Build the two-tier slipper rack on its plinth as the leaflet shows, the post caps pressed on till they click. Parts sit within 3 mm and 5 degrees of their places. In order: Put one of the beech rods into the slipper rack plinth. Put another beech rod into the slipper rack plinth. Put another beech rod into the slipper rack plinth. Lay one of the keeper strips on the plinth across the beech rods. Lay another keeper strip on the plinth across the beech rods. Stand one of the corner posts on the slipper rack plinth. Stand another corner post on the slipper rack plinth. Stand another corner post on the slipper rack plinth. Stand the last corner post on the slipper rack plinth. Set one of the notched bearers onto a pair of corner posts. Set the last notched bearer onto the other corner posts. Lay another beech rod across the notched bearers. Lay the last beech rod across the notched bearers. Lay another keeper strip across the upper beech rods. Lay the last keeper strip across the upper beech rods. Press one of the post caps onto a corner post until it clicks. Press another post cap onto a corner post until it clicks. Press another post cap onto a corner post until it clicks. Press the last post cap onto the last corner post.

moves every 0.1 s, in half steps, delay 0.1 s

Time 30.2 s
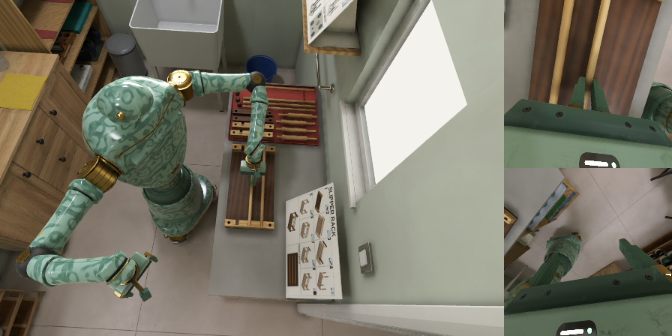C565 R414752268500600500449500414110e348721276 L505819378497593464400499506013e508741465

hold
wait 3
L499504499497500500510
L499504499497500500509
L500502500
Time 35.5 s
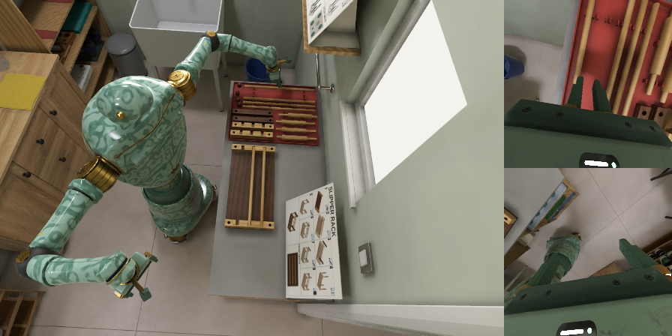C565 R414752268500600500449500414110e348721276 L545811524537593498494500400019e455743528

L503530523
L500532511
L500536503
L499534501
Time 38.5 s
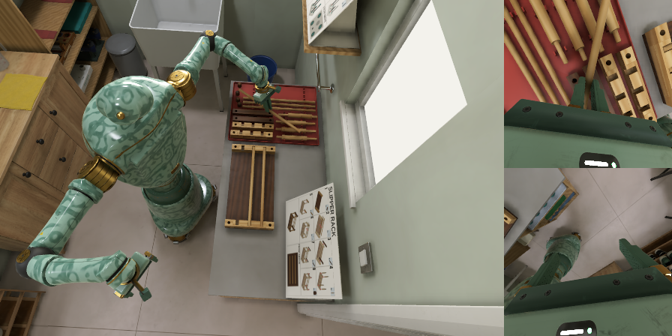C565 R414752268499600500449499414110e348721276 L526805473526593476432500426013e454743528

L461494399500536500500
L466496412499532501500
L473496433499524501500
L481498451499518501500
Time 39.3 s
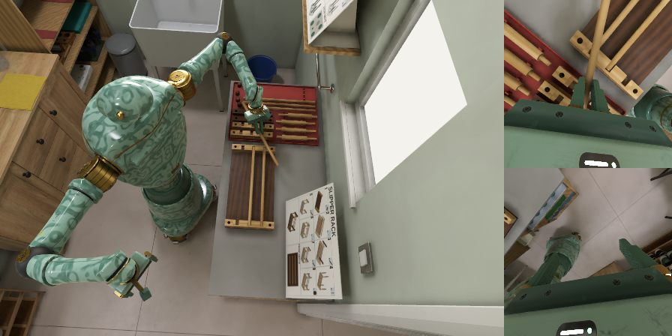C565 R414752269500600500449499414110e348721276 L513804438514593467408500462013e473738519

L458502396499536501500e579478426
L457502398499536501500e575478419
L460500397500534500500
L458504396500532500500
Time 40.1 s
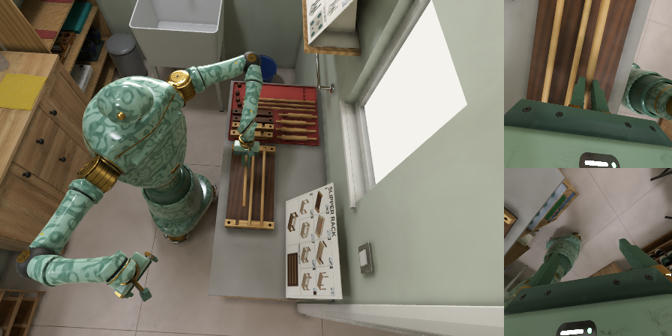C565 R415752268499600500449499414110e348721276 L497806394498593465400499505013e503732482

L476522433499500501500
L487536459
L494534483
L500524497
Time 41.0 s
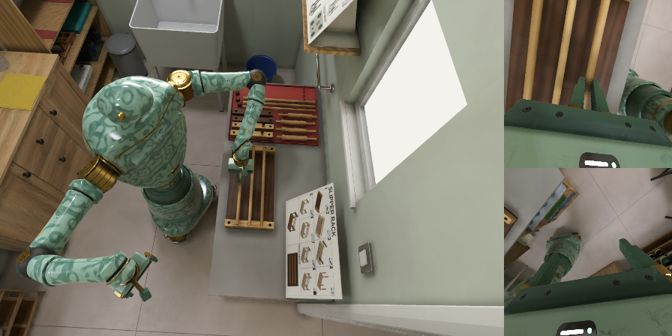C565 R414752268500600500449500414110e348721276 L492814379497593464400499506013e508737464

hold
L499500504501500499500
L499502507e500490497
L500506506504500499500e501492496
L499510501
L499508496503500500500
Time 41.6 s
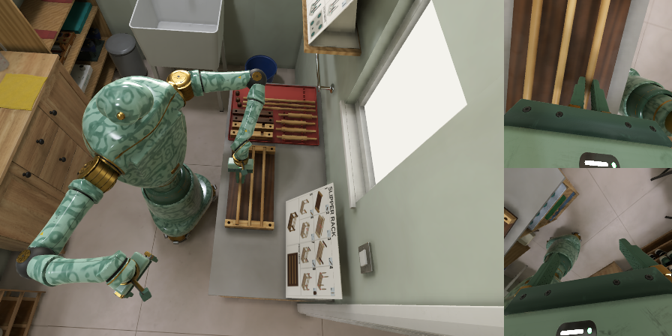C565 R414752268500600500449500414110e348721276 L492814379498594465400500506013e508736464

L498504493
hold
L500502497
L500506497
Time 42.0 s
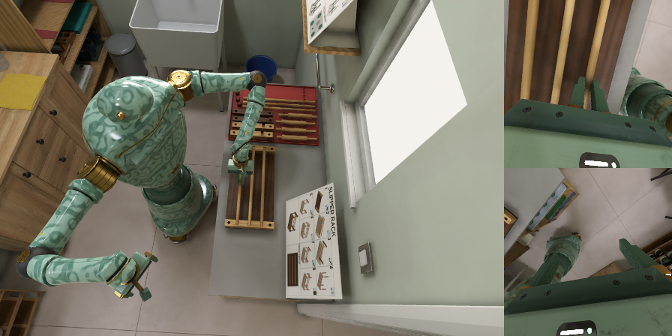C565 R415752269500600500449499414110e348721276 L492816379498594467400500506013e508737462

L500508497497500500500
L499510499497500500500
L500512500497500500500
L500510500497500500500
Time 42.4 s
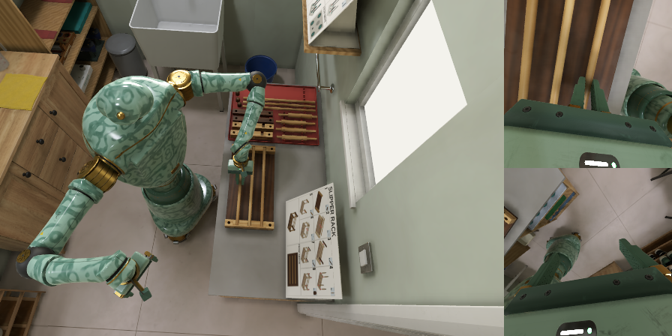C565 R415752269500600500449500414110e348721276 L492817379498594465400500506013e508738463

L500506500
hold
hold
hold
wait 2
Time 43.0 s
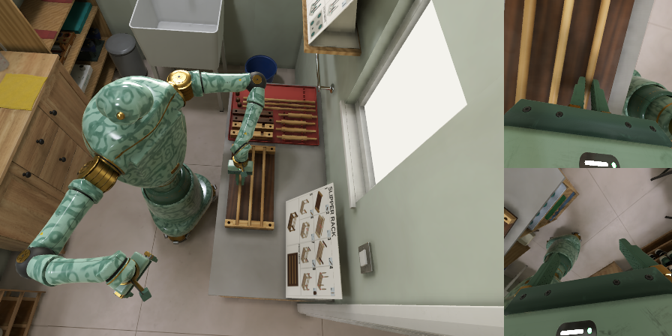C565 R414752268500600500449500414110e348721276 L492819379498593465400500506013e508739463

L500504500499500501510
L500504500499500501509
hold
hold
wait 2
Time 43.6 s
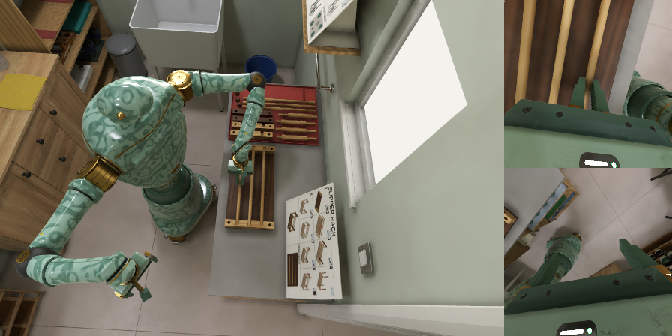C565 R414752268500600500449500414110e348721276 L492819379497593465400499506013e508739463

hold
hold
hold
hold
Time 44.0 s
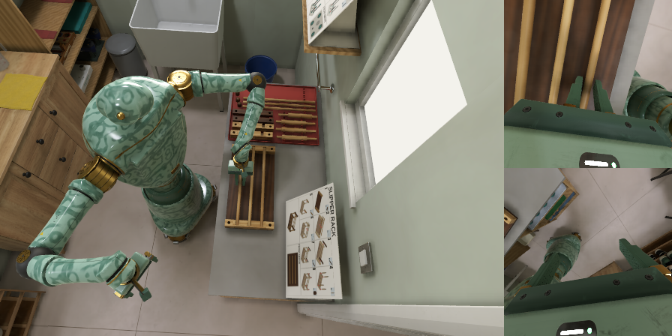C565 R414752268500600500449500414110e348721276 L492819379497593464400499506022e508740463

hold
hold
L499500501
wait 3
L499476501
L499456501
L499450501
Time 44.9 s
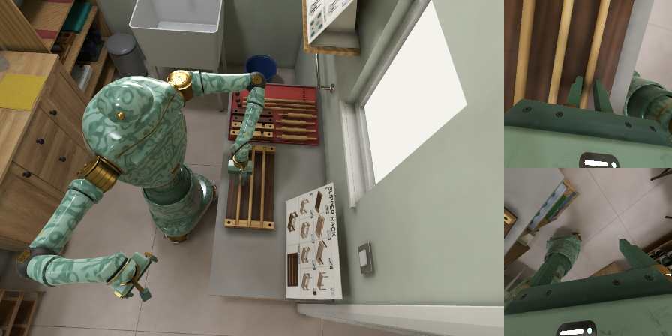C565 R415752268500600500449500414110e348721276 L491819379497593464400499506022e508739464

L499458504501504499500
L502462521503510497500
L502464541504520499503
L504474562507528498500
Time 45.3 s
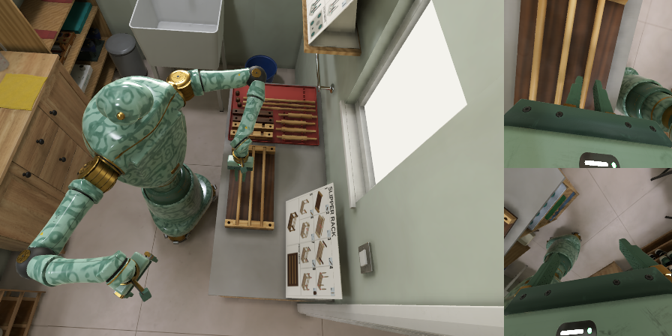C565 R414752268500600500449500414110e348721276 L492808381497594465400500509022e507733467

L504484573508536497500
L506488581508538497500
L504488582510538498504
L506490583511538497500
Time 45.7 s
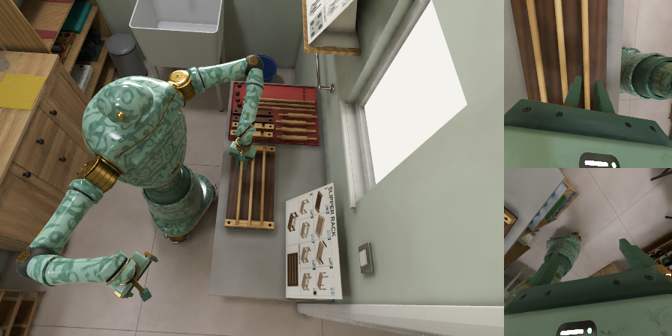C565 R415752268500600500449500414110e348721276 L492804395491595471405501533025e504731480

L506492583510540496500
L507492582510540496500
L507494582510538496504
L507496582508538494500e466500550
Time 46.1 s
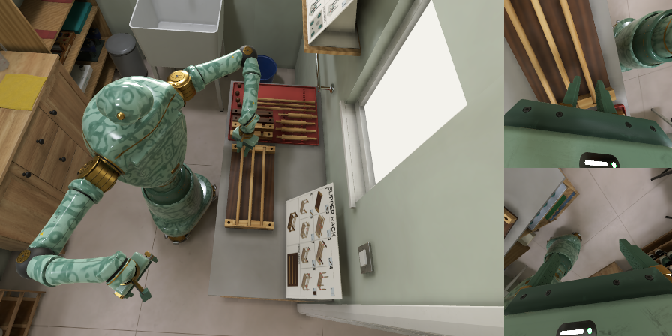C565 R414752268500600500449500414110e348721276 L493802410487597478417501555029e497731494

L509498583510538493500
L509500583510538493500
L507504582507538493503
L509504583507538493500
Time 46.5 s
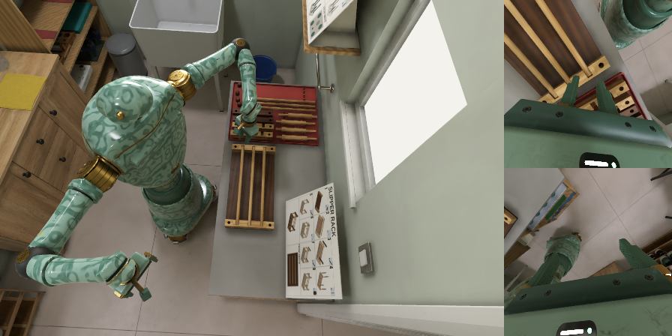C565 R414752268500600500449500414110e348721276 L495801430486598488438501578033e489732505

L509506583507538493500
L509508583505540491500
L510510582505538491500
L510512582504538490500
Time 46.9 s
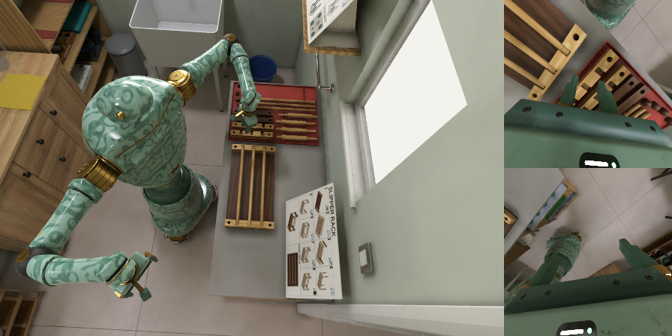C565 R414752268500600500449500414110e348721276 L496802444489599494459501591036e477736516

L510512582504538490500e431526537
L507512582505538491500e430528535
L509512578504536493500e433524530
L507514562503528494500e445522519
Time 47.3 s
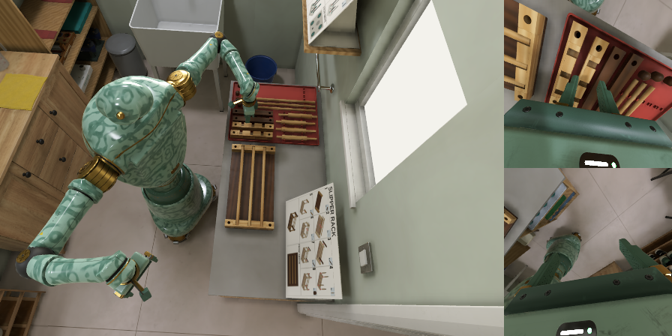C565 R414752268500600500449500414110e348721276 L498804463495600498490501600036e462742525

L505518541503520494500e462516513
L503522523
L500520508
L500510500500500500500
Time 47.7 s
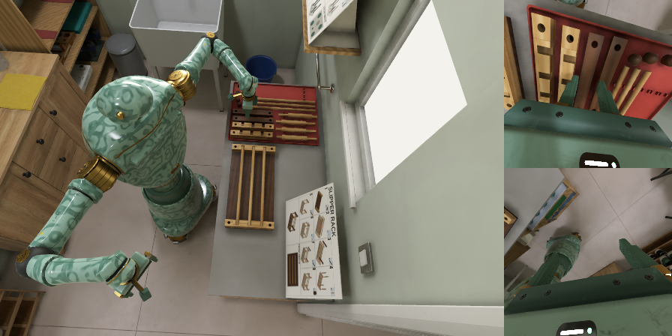C565 R414752269500600500449500414110e348721276 L499808473499600500506500600036e454745528

L500504500
hold
hold
hold
L500516500
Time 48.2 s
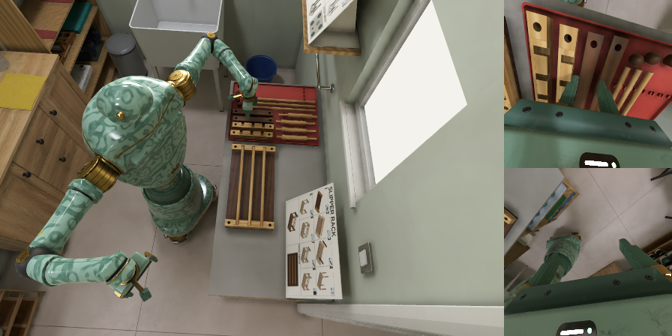C565 R414752268500600500449500414110e348721276 L499810473499600500506500600036e454745528

L501534499
L501544499
L501542499e514492497
L500536500e517482497
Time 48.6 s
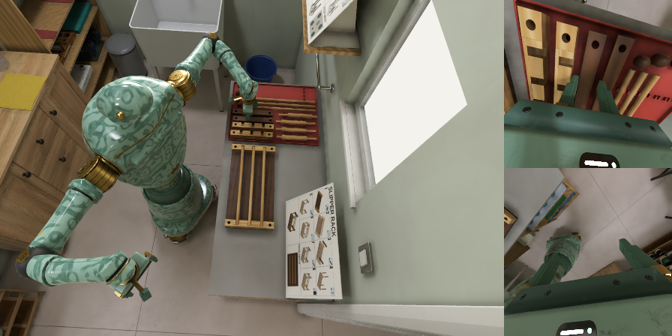C565 R414752268500600500449500414110e348721276 L500816473499600500506500600036e456745527

L500528500e515484495
L499516499e507492498
Le501496501
hold
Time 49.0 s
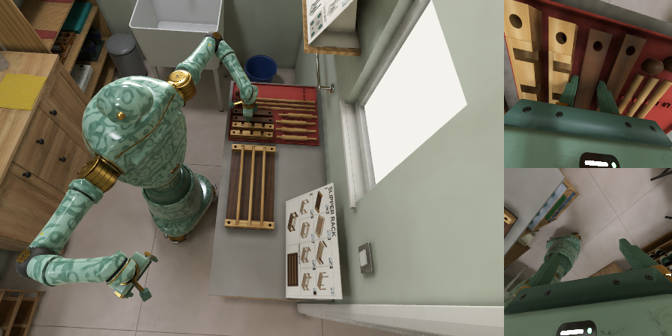C565 R415752268500600500449500414110e348721276 L500822473499600500506500600036e459742526

L500500500500500500465
hold
hold
L499498501
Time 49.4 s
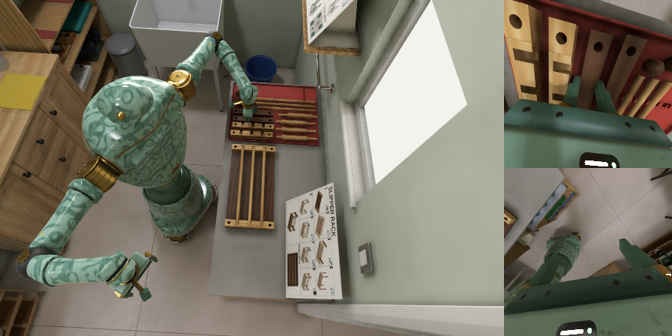C565 R414752268500600500449500414110e348721276 L500822473499600500506500600029e459742526

hold
hold
L500500500
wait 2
L499474501
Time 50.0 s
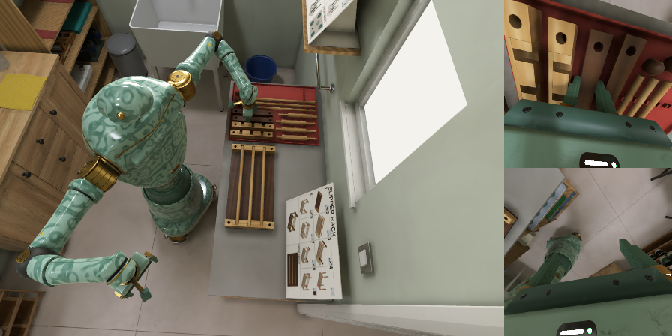C565 R414752268500600500449500414110e348721276 L500822473499600500506500600029e459742526

L499448499
L498436487
L498436473
L498452445500500500500
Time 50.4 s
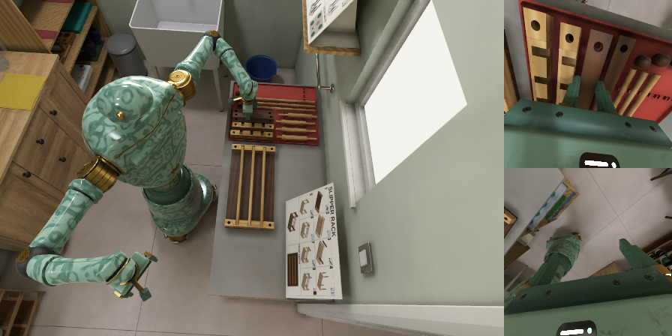C565 R414752269500600500449500414110e348721276 L500812471499600500506500600029e457741527

L497474417
L497486397
L497488391
L495488390
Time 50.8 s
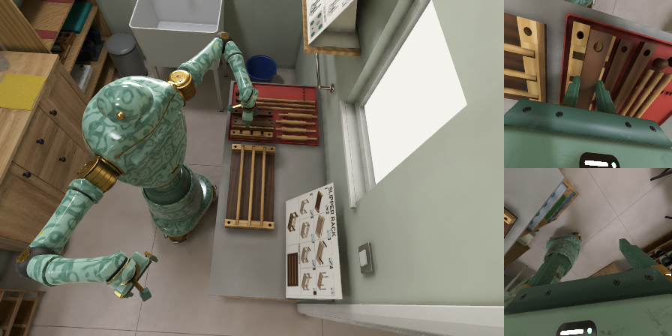C565 R415752268499600500449499414110e348721276 L499806454499600501506499600029e471738521

L494488388e595476416
L494490388e587474404
L495490390e577474400
L495490390e566478397
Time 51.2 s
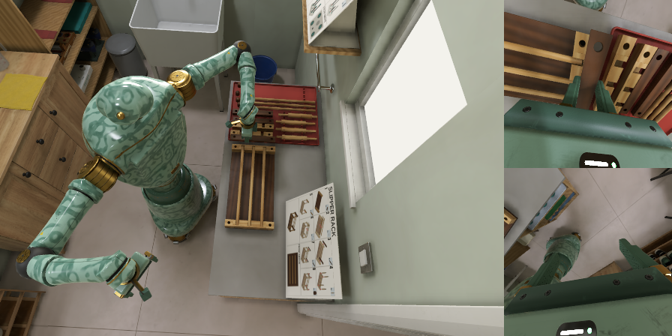C565 R415752268499600500449499414110e348721276 L499804430499600501506499600029e491734503

L495488390496500499500e553480390
L495492390
L495496390
L495498390
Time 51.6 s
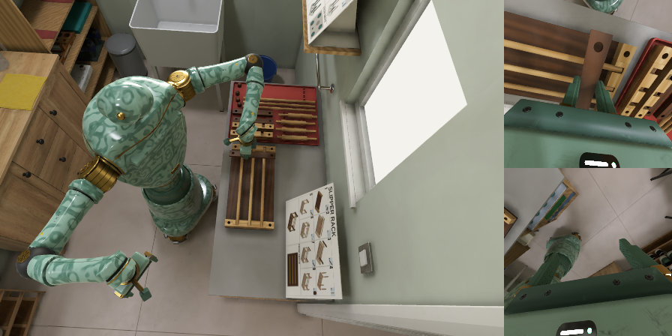C565 R414752269499600500449499414110e348721276 L498803410500600501506499600029e504729479

L495502390
L495504393
L497504391
L497504391
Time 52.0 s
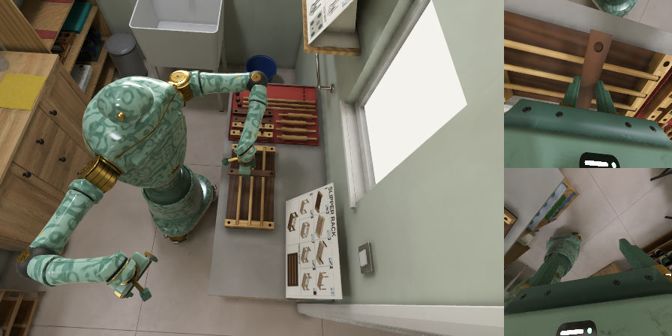C565 R415752268499600500449499414110e348721276 L497804387500600501506499600029e508729455

L497506391
L498506393499500499500
L498508393
L498510395
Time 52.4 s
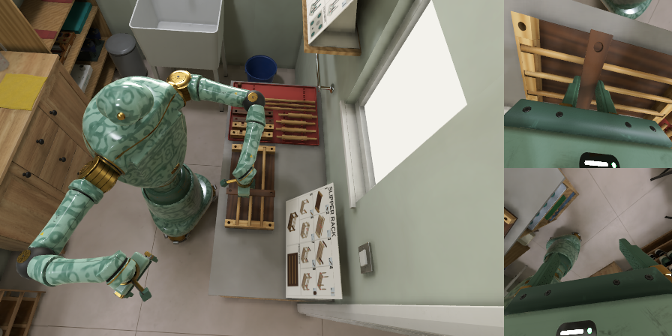C565 R415752268499600500449499414110e348721276 L497805360500600501506499600029e505732432

L497512405499500499500
L499522429
L501532453
L504532479
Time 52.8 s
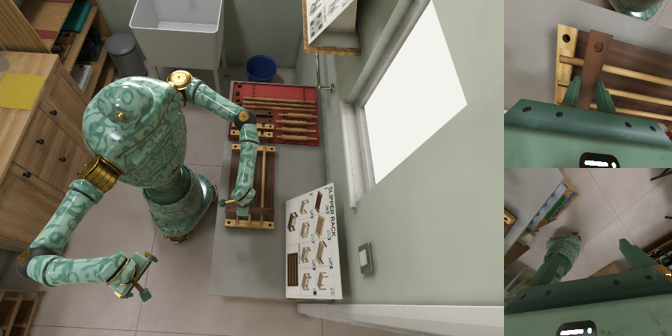C565 R414752268500600500449500414110e348721276 L496810342500600502506498600029e497737413

L506522494
L504510501
hold
hold
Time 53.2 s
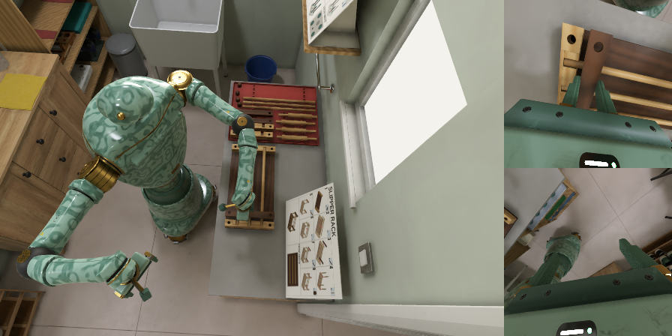C565 R415752268500600500449500414110e348721276 L496814340501600501506499600029e495741410

hold
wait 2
L498500484
L498502468
L496502458
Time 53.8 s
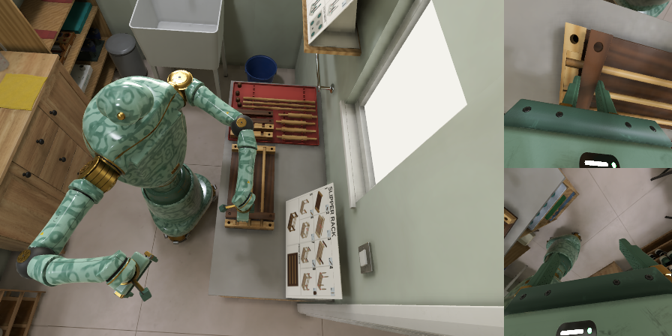C565 R415752269500600500449500414110e348721276 L497814339501600501506499600029e494742409

L496502458499500501500
L498504470
L498506484
L500508494
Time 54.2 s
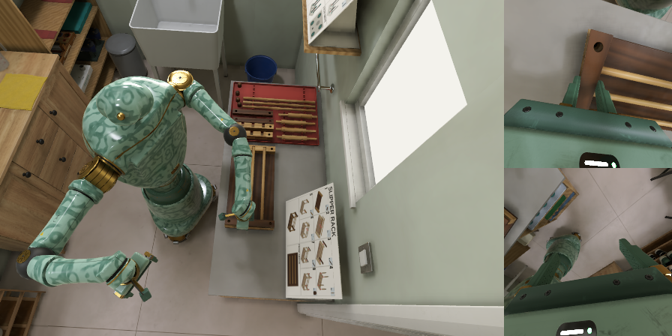C565 R414752268500600500449500414110e348721276 L496815330500600501506499600029e487744400

L499506499e494498494
L499504501
hold
hold
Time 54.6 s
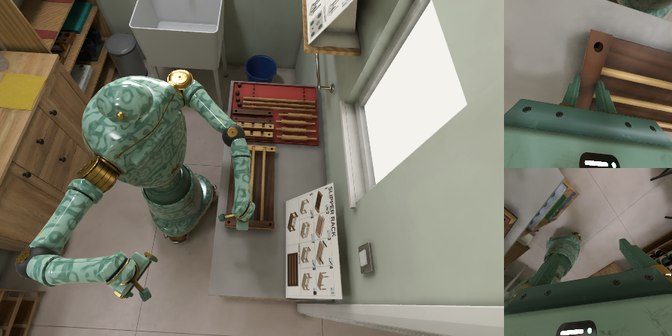C565 R414752268500600500449499414110e348721276 L496816330500600500506500600029e486744399

hold
hold
L500502500500500500511
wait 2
L499500501
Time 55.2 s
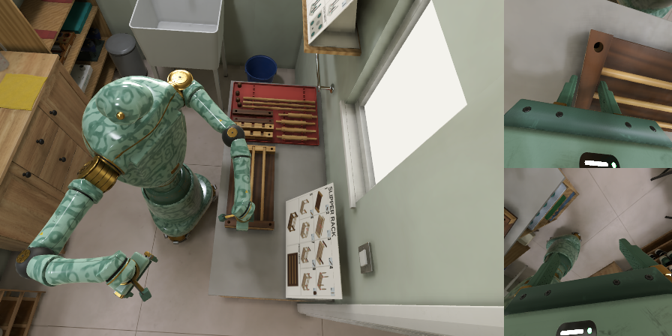C565 R414752268500600500449500414110e348721276 L496816330500600501506499600040e485745399

hold
hold
hold
L501478501
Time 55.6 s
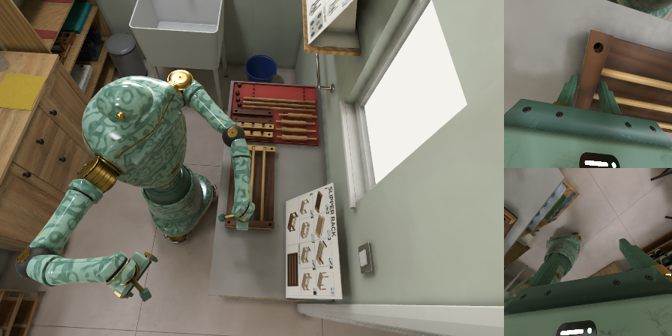C565 R414752268500600500449500414110e348721276 L496816330500600500506500600040e486745399

L501458501
L500454503
L499460510
L501466531501500501500
